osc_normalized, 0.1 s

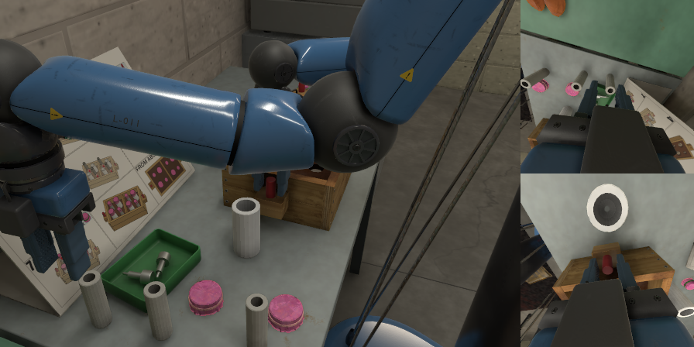R 353 7 97, 0 0 -100, 99 -13 0, 35. L 534 339 183, 0 0 -100, 100 -4 0, 35. Base. Camera 220 647 555, 19 -81 -55, -97 -23 0

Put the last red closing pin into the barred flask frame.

[0.009, -0.037, 0.075, 0.000, 0.000, -0.035, 0.26, 0.000, 0.000, 0.000, 0.000, 0.000, 0.000, 0.26, 0.000, 0.000, 0.000]
